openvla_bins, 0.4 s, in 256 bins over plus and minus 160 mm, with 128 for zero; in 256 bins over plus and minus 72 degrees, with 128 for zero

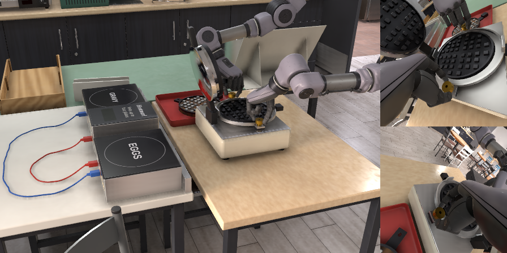R 154 -125 1616, 0 90 44, 83 25 -50, 14, tips 14 26 124, 22 68 126, 5 43 70, -11 40 62, -27 37 56. L 226 -24 1416, 1 89 45, 86 23 -46, 12, tips 15 -27 125, 22 -66 126, 5 -43 73, -11 -40 64, -27 -38 58. Base. Camera 747, 0 -89 -45

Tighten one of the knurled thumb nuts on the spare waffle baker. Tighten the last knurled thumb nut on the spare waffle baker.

128 128 128 128 131 129 0 129 139 124 127 117 124 128 128 126 128 128 126 128 128 126 128 128 128 128 131 129 0 129 114 124 127 141 123 128 128 125 128 128 125 128 128 126 128 128 128
